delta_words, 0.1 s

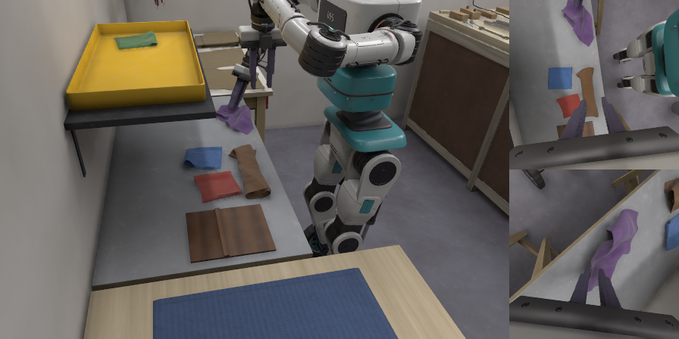R -81 724 1541, -37 87 -31, -48 -47 -74, 20. L 26 455 1127, -1 100 7, 98 0 20, 36. Base. Camera 756, 1 56 83, 100 -1 0

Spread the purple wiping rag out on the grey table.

R right 2 up 15 away 6 tipaway 2 ccw 1 tipright 2 open 3 L left 4 down 20 away 19 cw 3 B500500500
